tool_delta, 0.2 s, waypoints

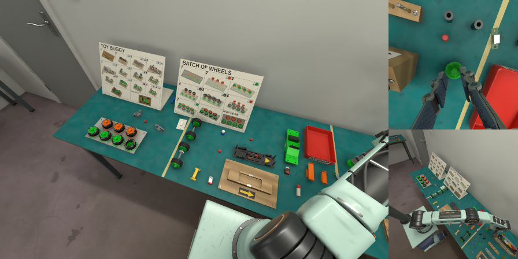R 756 703 320, 0 100 0, -98 0 -18, 27. Base. Camera 767, 0 82 57, 100 0 0

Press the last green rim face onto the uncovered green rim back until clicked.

R500500500500500500500
